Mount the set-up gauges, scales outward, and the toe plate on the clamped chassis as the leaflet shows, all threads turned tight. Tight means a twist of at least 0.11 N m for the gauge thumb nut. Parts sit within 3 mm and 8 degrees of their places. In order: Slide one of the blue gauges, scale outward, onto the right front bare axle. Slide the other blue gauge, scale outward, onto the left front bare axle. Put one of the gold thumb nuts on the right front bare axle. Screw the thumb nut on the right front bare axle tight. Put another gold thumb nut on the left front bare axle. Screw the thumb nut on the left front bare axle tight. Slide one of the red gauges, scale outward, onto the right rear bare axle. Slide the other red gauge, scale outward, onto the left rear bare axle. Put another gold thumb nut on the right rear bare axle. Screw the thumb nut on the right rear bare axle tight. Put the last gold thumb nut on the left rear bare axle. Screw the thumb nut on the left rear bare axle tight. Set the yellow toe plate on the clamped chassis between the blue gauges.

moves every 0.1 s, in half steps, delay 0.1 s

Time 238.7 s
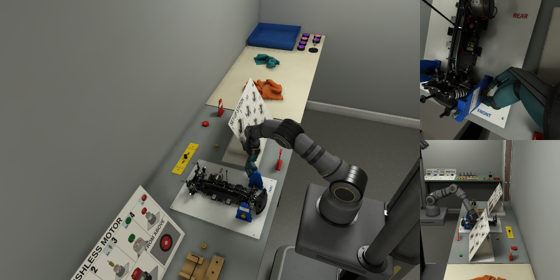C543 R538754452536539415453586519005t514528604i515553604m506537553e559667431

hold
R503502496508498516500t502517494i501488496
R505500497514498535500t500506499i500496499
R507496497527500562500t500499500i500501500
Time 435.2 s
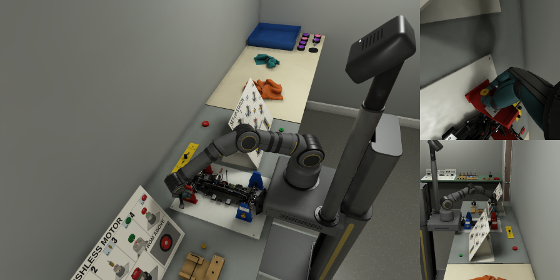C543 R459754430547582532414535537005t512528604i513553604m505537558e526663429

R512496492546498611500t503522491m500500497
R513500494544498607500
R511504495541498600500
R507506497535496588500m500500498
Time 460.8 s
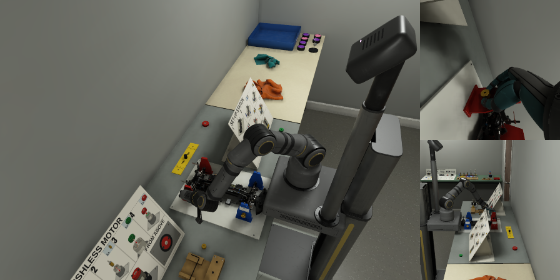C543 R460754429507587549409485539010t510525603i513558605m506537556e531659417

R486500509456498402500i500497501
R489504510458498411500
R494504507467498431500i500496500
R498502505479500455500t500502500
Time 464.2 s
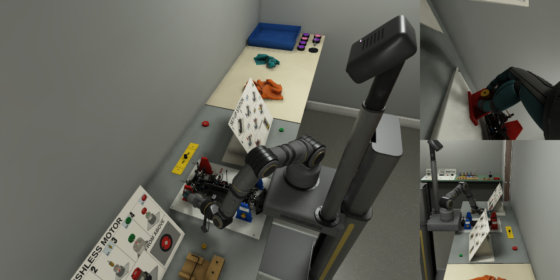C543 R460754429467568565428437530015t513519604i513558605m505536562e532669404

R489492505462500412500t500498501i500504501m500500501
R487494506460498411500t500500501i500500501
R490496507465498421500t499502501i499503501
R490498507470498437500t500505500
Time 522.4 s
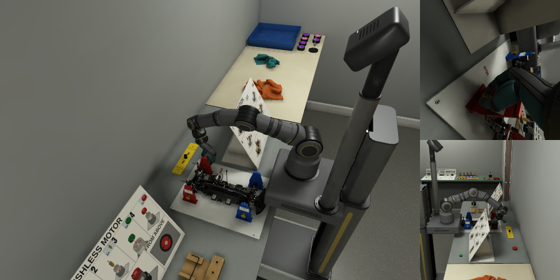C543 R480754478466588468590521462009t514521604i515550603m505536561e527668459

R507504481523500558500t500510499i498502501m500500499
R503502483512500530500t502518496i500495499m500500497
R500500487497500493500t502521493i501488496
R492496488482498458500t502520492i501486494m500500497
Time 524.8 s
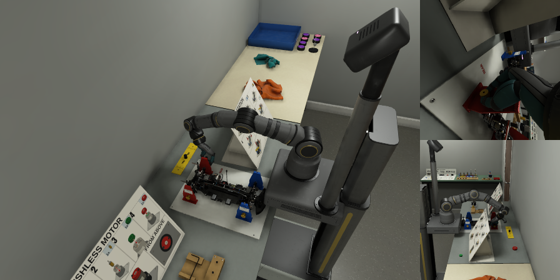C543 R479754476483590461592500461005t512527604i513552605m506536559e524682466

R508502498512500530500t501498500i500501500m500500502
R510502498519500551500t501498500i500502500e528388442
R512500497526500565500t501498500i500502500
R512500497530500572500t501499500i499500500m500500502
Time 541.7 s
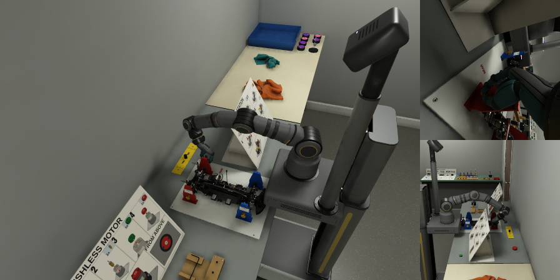C543 R479754478481591462592503461000t509532602i520540601m506537555e524679465

Rt506512496i499495498
Rt506508498i500501500
Rt506505499i499505501
Rt506504499i499506502
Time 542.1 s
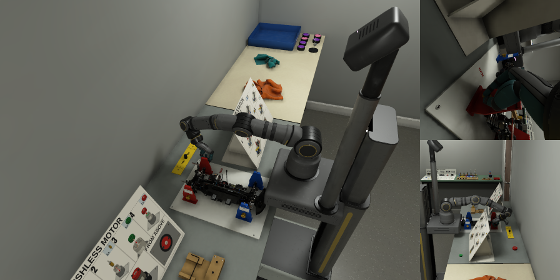C543 R480754479487591460592495461000t508530603i516539601m506538553e524685468

R499500485t505500500i498510503m500500502
Rt504494501i497516504m500500505
Rt503490501i497521505m500499508
Rt502490501i497523505
Rt501493501i497527506m500500504
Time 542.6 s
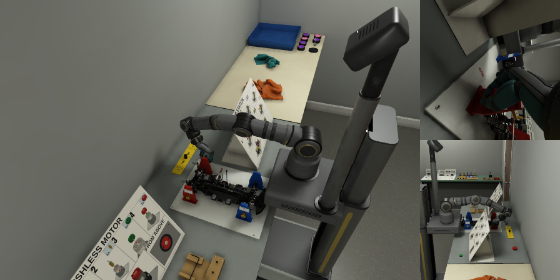C543 R480754478487591460592495461003t512524604i516540600m506537558e524685468

Ri496530506m500500502
Rt500499500i495532505
Ri495536504
Ri494538503
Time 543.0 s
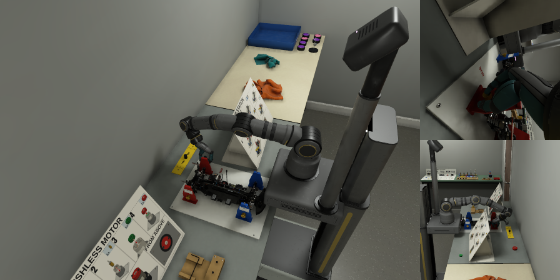C543 R479754479487591460592496461012t513517604i515547601m506537562e524685468

Ri494540502
Ri493542500
Ri493545499
Ri492547498
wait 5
Ri492546497
hold
hold
Ri492546498
hold
hold
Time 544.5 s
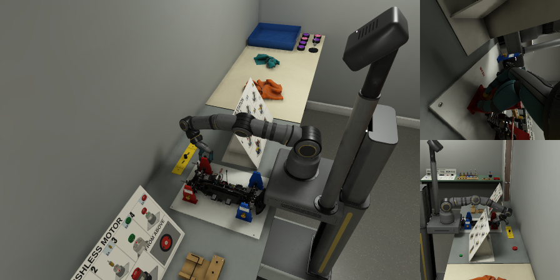C543 R479754479487591460592496461013t513517604i514548602m506537562e524686468

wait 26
Ri493546497
hold
hold
R505500482i493546498
R505500487
R504500494
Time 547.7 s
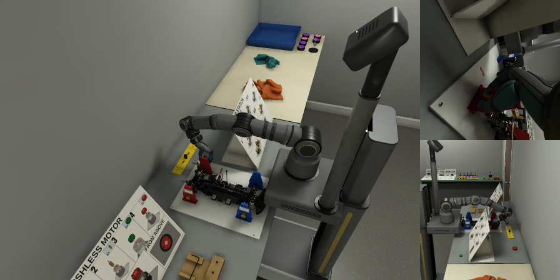C543 R479754479487591460592496461013t513517604i514549602m506537562e524686468

R504502500
R504504503
R502504504i497524497
Rt500499500i503483502
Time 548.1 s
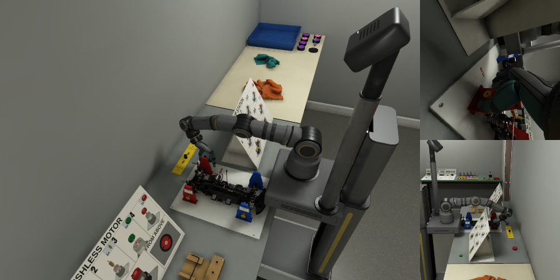C543 R479754480487590459592495461034t513517604i509591602m506537562e524689470

Ri504474504
Rt500499500i503479502
Ri502489500
hold
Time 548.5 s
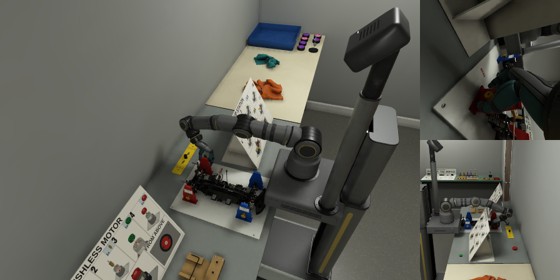C543 R479754480487590459592495461023t513516604i512566606m506537562e524689470

Ri500498500
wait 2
R501498497
R501498493
R502498486
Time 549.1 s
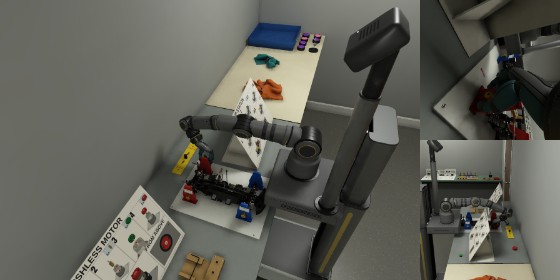C543 R479754480487590459592495461021t513516604i512563606m506537562e524689470

R502498481
R502498481
R502498486
R501498493
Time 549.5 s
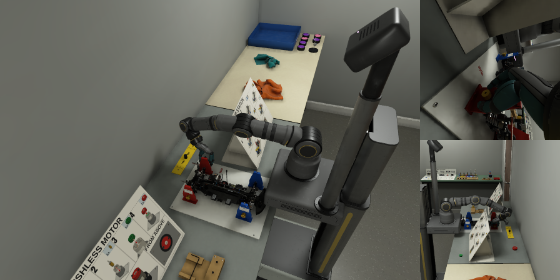C543 R479754477487590459592495461021t513516604i512563606m506537562e524686468

hold
hold
hold
R503500501504500509500i500498500
R506498499508500521500t501506499i501493499
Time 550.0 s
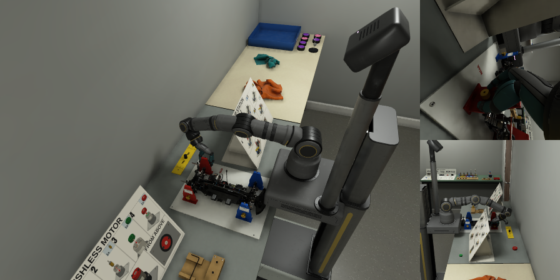C543 R479754476487590459592495461021t513516604i512563606m506537562e524685467

R510498498516500539500t500501500i500497500
R512498497521500554500t500504500i500495499
R512500497529500566500t500500501i500501500
R513500498531500570500t500501500i500498500
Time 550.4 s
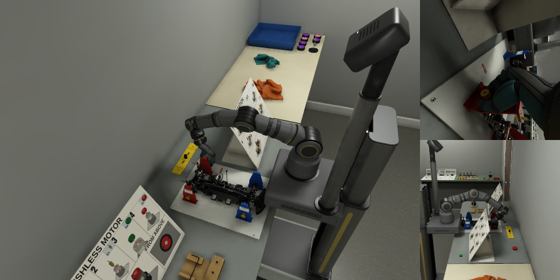C543 R479754476464588468590522462015t513519604i513557605m506537562e529664459

R513502498527500562500t500504500i500497500
R511504499520500543500t500505500i500496500
R505502502505500506500i500496500
R500498504488500470500t500504500i500496500
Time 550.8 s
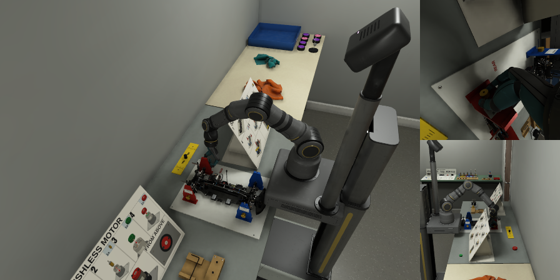C543 R480754476437575479576556467011t513522604i513555605m506537562e536653455

R494496505473500438500t499500500i500501500
R490496507467500421500t500508498i501493498m500500499
R489498505470500421500t502517494i503484494m500500497
R489500505474500435500t502520493i503481493m500500498
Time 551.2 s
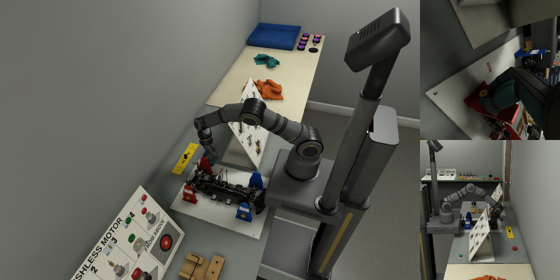C543 R480754476460586470588528462008t512525604i513553605m506537562e529664459

R495502503486500465500t501508498i501492498m500499500
R503502501497500495500t500497501i499501500m500500502
R506502499510500526500t501496501i500502500
R510502498519500549500t501496501i500502500e527390445
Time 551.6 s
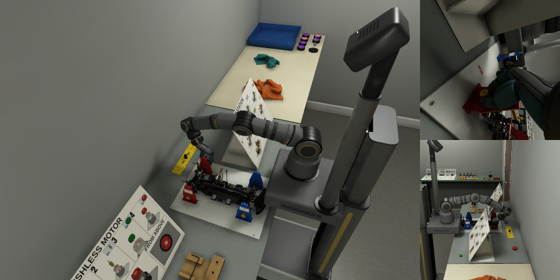C543 R480754476482591461592501461008t512525604i513553605m506536561e525677464

R512500497526500565500t500497500i500503500
R512500497530500572500t500502500i500500501
R512502497528500564500i500499500
R511504499524500551500t501509498i501492498
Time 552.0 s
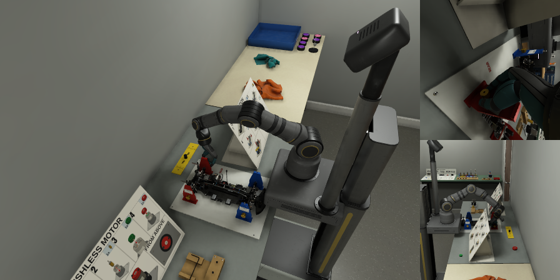C543 R480754476452584473586537464012t512522605i513556605m506537562e530661456

R507502501509500518500t500503500i500496500
R502498504493500481500t501507498i501493498
R496496506477500447500t501516495i502485495m500500497
R490496507469500424500t503523491i504480491
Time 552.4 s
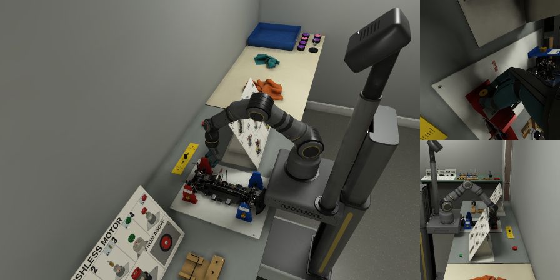C543 R480754476442578477580549466007t512525605i513552605m506537562e533657455

R490496507469500420500
R490500507474500431500t503522492i501479491m500500497
R494504505483500455500t502512496i495485494m500500499
R500504496493500486500t503499501i496502501m500500501
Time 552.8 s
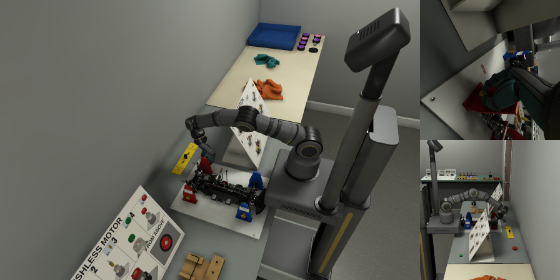C543 R480753477477590464592508461001t510529603i521548604m506537558e525675463

R504502489504500518500t504497501i499504501
R508502489516500543500t504497500i499506501
R508502489525500561500t503498500i500506501
R509504487529500570500t502498500i500507501
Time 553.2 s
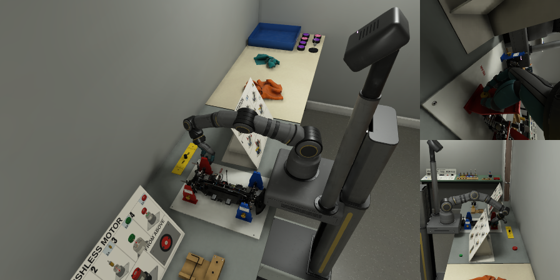C543 R480754477471589466591515462006t511525604i518549604m506537559e527668460

R507504488528500569500t502500501i495501501m499500503
R509504496525500557500t502508498i496495498m499500502
R507500501515500531500t502516496i499487496m500500499
R504498503497500493500t501517495i501486495
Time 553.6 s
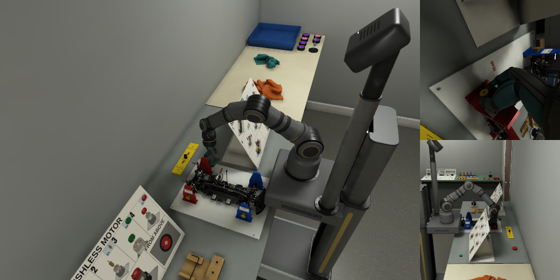C543 R480754476438575479577555467007t513525604i514553605m505537561e536653455

R497494504482500458500t501517494i501486495m500500497
R494494505471500430500t502519493i502484493m500500497
R492496506467500421500t503521492i503482493
R492498506470500428500t502522492i503481492m500500497
